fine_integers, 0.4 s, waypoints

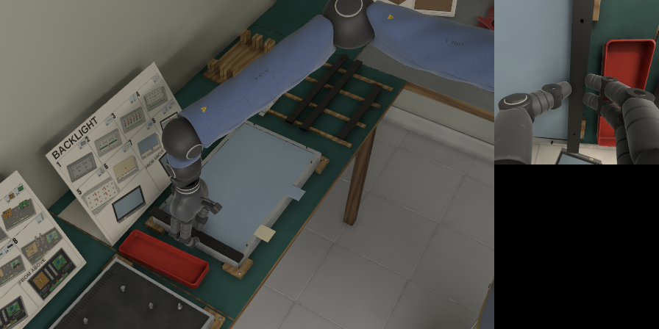R 844 109 66, 0 -5 -100, 0 100 -5, 17, tips 0 -19 176, 15 20 178, -15 20 178. Base. Camera 241 809 1304, 36 -57 -74, -84 -54 0
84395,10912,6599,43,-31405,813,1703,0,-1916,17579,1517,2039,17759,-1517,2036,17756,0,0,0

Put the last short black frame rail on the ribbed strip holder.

84308,10036,10486,462,-31440,865,212,0,1025,16082,1517,-384,16774,-1517,-389,16768,0,-4,1
